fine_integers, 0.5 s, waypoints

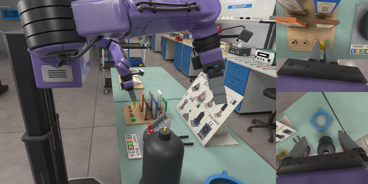R 531 -415 395, 32 -12 -94, -35 -94 0, 94. L 364 148 130, 30 -3 -95, -10 -100 0, 16. Base. Camera 250 -860 583, 13 92 -38, 99 -13 2
53107,-41519,39540,29854,-5313,5240,9400,36404,14778,13020,30849,-1533,4826,1625,0,0,0

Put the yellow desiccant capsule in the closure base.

53189,-41594,39461,29865,-5317,5228,9400,39936,-5333,17278,31053,53,4815,35,-1,1,3
